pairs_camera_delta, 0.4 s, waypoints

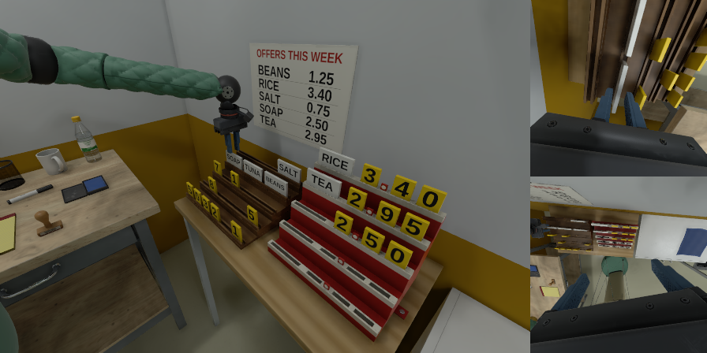R 204 -391 233, 3 85 53, 86 25 -45, 110. L -118 -104 876, 3 85 53, -75 37 -55, 22. Camera 474, -3 -85 -53

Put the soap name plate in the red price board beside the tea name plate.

R: position x=+0 y=+0 z=+0 rotation rx=+0.0 ry=+0.0 rz=+0.0 | L: position x=+1 y=+30 z=+19
